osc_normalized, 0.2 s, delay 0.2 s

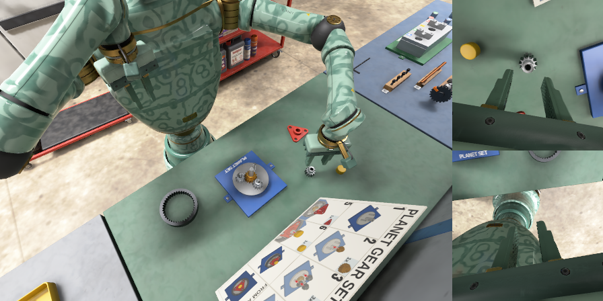R 251 -129 317, 1 1 -100, 19 -98 0, 27. L 550 244 81, 0 1 -100, -50 -87 -1, 42. Base. Camera 703 -162 690, -48 27 -84, 54 84 -4

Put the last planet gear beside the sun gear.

[0.000, 0.000, 0.000, 0.000, 0.000, 0.000, 0.50, 0.000, 0.000, 0.000, 0.000, 0.000, 0.000, 0.24, 0.000, 0.000, 0.000]
